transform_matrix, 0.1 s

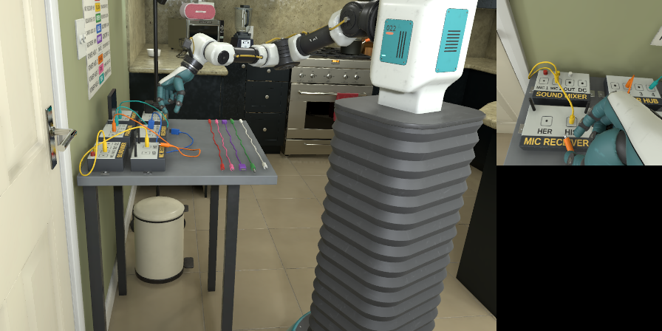R 475 -487 1013, 19 43 -88, 71 -68 -18, 10, tips 15 29 124, 15 64 125, 6 44 75, -10 40 66, -22 39 60. Base. Camera 1059 762 1338, -55 -76 -34, -82 56 6
matrix: 0.677 0.710 0.193 0.475 0.592 -0.682 0.430 -0.487 0.437 -0.177 -0.882 1.013; gripper: 0.010; thumb: 0.015 0.029 0.124; index: 0.015 0.064 0.125; middle: 0.006 0.044 0.075; ring: -0.010 0.040 0.066; little: -0.022 0.039 0.060
base: 0.000 0.000 0.000

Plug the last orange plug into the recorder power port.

matrix: 0.755 0.591 0.283 0.473 0.500 -0.799 0.334 -0.485 0.424 -0.111 -0.899 1.012; middle: 0.006 0.044 0.074; little: -0.021 0.039 0.060
